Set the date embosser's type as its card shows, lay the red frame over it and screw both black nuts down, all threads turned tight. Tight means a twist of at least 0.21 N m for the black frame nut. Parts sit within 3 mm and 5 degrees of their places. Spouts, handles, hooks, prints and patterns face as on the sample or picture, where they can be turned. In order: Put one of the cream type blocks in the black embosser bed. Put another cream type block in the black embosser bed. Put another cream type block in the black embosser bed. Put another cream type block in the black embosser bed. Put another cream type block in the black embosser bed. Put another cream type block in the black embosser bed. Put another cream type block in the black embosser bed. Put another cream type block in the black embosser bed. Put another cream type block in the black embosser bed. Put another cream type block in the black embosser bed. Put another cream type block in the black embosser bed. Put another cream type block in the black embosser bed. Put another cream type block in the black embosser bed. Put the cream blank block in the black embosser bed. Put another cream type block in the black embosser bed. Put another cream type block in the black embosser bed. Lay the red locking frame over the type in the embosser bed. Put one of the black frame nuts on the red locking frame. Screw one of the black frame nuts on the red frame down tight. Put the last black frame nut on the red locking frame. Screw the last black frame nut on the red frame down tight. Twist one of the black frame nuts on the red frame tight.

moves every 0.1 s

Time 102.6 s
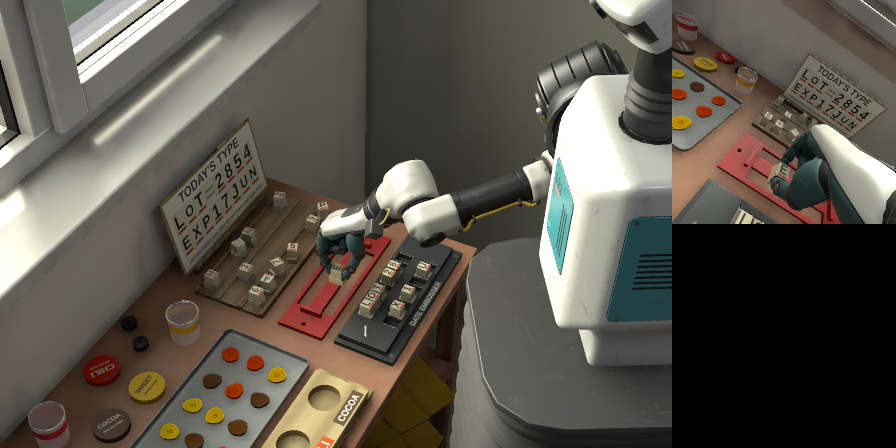C543 R494801549493599489409498542005t515533624i516563625m507544563r490542556l478542551e599737549

R544500470500504499500
R539501473500504500500
R534503476500503500500
R523509483500502500500
R512516490
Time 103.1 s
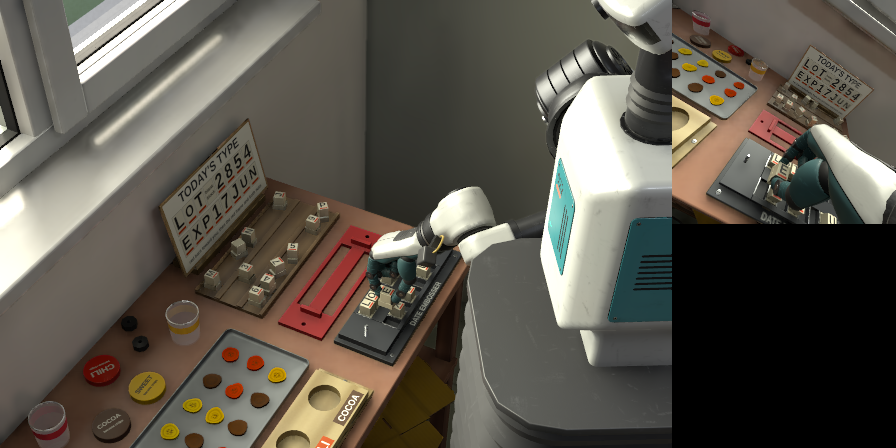C543 R514803536492599490412498548005t515533624i516563625m507544563r490542556l478542551e617736533

R504516496
R500511499
R499505499
hold
hold
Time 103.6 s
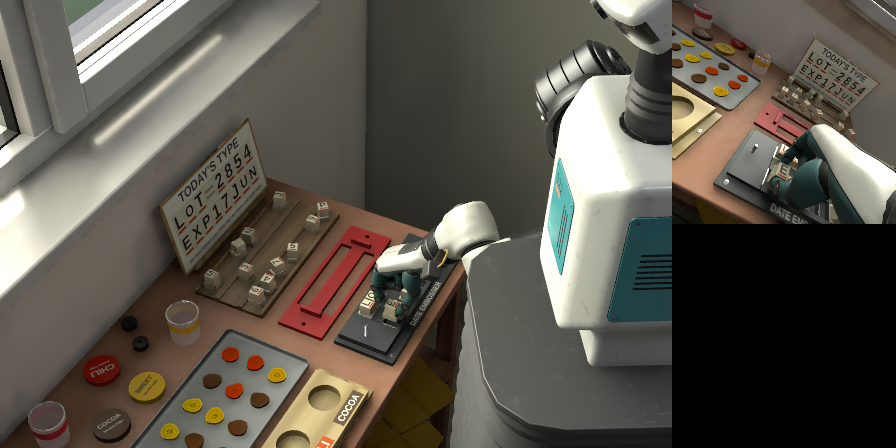C543 R515808535492599489412498548005t515533624i516563625m507544563r490542556l478542551e617738528

hold
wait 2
R498499500
hold
R498499499
hold
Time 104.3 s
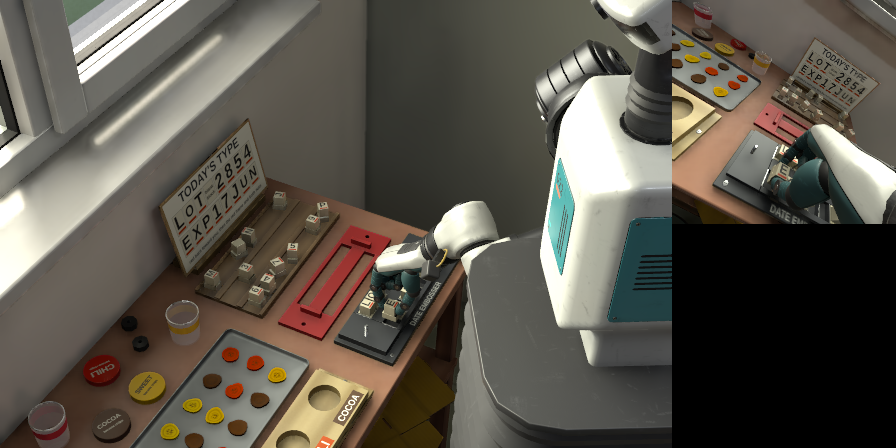C543 R514808535492599489412498548005t515533624i516563625m507544563r490542556l478542551e617738529

hold
hold
R500500498500501500500
R501501498500502500500
R501502498
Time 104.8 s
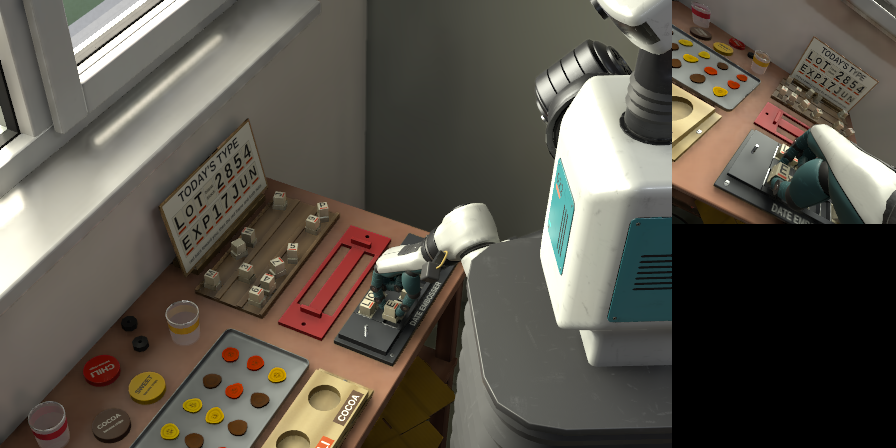C543 R515808535492599489413498549005t515533624i516563625m507544563r490542556l478542551e617739527

R500503499
R500504499
R499504499
R499505499
R499506499
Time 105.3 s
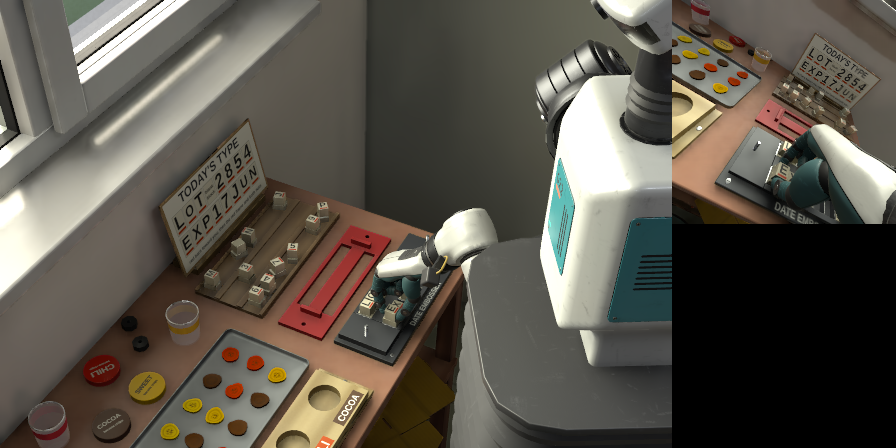C543 R515811535492599489413498549005t515533624i516563625m507544563r490542556l478542551e616740526

R500506499
R499505499
R499503499
hold
hold
hold
